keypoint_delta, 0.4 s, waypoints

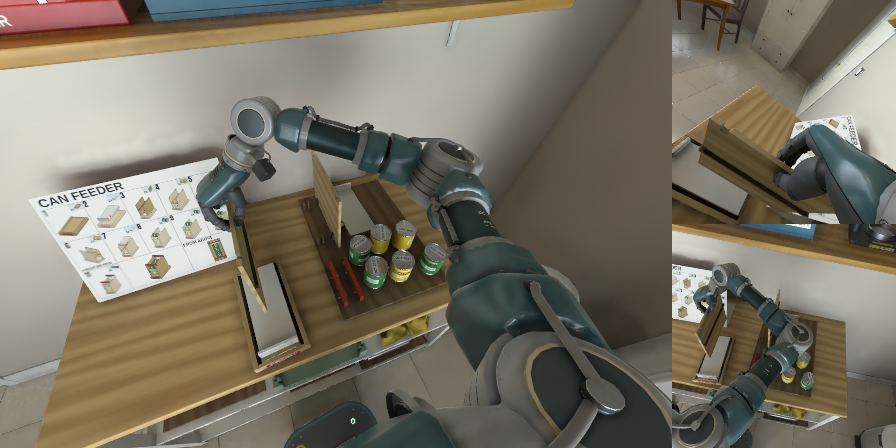R -218 408 340, 1 100 -2, -92 0 -39, 3, tips 15 37 124, 24 55 125, 6 55 126, -10 43 56, -22 42 51. Base. Head -25 50. Camera 1517, 0 77 63, 100 0 0

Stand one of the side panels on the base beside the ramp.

R459521404495500497504500500t502520491i498491497m499489494r500500500l500500500 B500500500
